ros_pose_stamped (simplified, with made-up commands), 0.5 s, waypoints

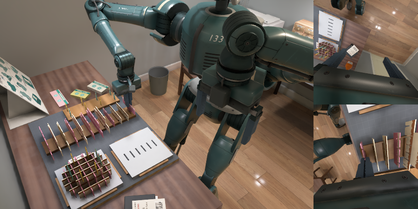R 285 -218 76, 0 1 -100, 99 -16 0, 2. L 395 284 382, 0 0 -100, 0 100 0, 110. Base. Camera 778 477 771, -53 -56 -64, -73 69 0
right_pose: {position: {x: 0.2846, y: -0.2183, z: 0.0762}, orientation: {x: -0.763, y: -0.647, z: -0.003, w: 0.004}}
right_gripper: {position: 0.0016}
left_pose: {position: {x: 0.3951, y: 0.2835, z: 0.3825}, orientation: {x: -0.001, y: 1.000, z: 0.000, w: 0.000}}
left_gripper: {position: 0.1100}
base: {forward: 0.0000, left: 0.0000, turn_left: 0.000}

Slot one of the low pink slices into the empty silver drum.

right_pose: {position: {x: 0.2986, y: -0.1528, z: 0.1143}, orientation: {x: -0.762, y: -0.647, z: -0.002, w: 0.004}}
right_gripper: {position: 0.0001}
left_pose: {position: {x: 0.3950, y: 0.2836, z: 0.3825}, orientation: {x: -0.001, y: 1.000, z: 0.000, w: 0.000}}
base: {forward: -0.0002, left: 0.0000, turn_left: 0.000}
